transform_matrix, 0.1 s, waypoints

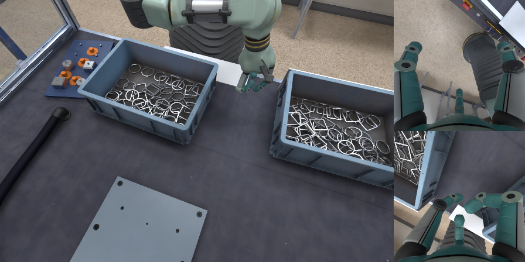R 561 -339 168, 20 10 -97, -87 -45 -23, 9, tips 0 0 146, 16 9 108, -16 9 108. L 481 107 378, 0 0 -100, 0 -100 0, 142, tips 0 82 147, 71 -41 147, -71 -41 147. Base. Camera 755 -760 666, -36 33 -87, 67 74 0
right matrix: 0.458 -0.866 0.200 0.561 -0.889 -0.446 0.105 -0.339 -0.002 -0.225 -0.974 0.168; gripper: 0.009; thumb: 0.000 0.000 0.146; index: 0.016 0.009 0.108; middle: -0.016 0.009 0.108
left matrix: 1.000 0.001 -0.002 0.481 0.001 -1.000 0.002 0.107 -0.002 -0.002 -1.000 0.378; gripper: 0.142; thumb: 0.000 0.082 0.147; index: 0.071 -0.041 0.147; middle: -0.071 -0.041 0.147
base: 0.000 0.000 0.000

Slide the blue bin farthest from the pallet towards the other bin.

right matrix: 0.457 -0.863 0.215 0.670 -0.889 -0.445 0.106 -0.268 0.004 -0.240 -0.971 0.161; gripper: 0.010; thumb: 0.000 0.000 0.147; index: 0.015 0.010 0.108; middle: -0.015 0.010 0.108
left matrix: 1.000 0.002 -0.003 0.480 0.002 -1.000 0.001 0.107 -0.003 -0.001 -1.000 0.378
base: 0.000 0.000 -0.001
